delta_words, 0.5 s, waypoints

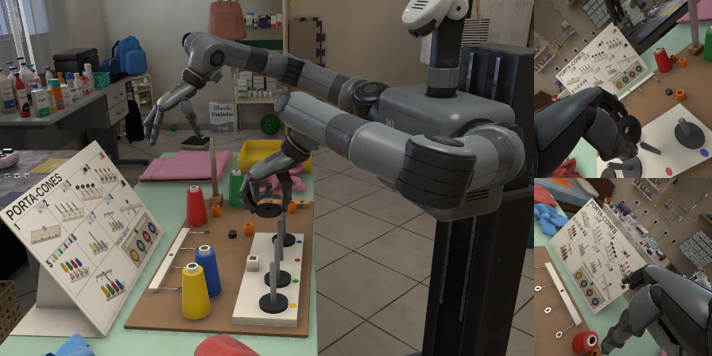R -239 351 1170, 0 100 0, -95 0 -32, 96, tips 17 -13 122, 29 106 123, 6 107 125, -18 107 121. L -12 454 970, -2 100 0, 100 1 -9, 51, tips 16 -10 123, 26 -78 125, 6 -78 125, -13 -41 60. Camera 623, -1 37 93, 100 3 0

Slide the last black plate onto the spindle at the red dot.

R right 0t500500500 L right 25 down 14 away 5 cw 5 close 15t501493499i500503499m500504499r500500500
